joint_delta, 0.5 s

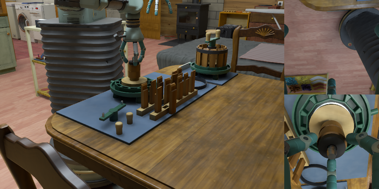R joints 102 68 -109 124 -120 97 92, 384 -334 879, 0 0 -100, -41 91 1, 54, tips 0 -35 146, 30 18 146, -31 18 147. L joints 118 44 -99 116 -103 111 -55, 413 197 1044, 0 0 -100, 0 -100 0, 142, tips 0 82 147, 71 -41 147, -71 -41 147. Torso joints 311. Base. Camera 664 -1477 1186, -19 91 -37, 98 20 -1

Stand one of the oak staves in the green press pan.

R550502502499524540475501t500499500i501499500m500500500 B500500500
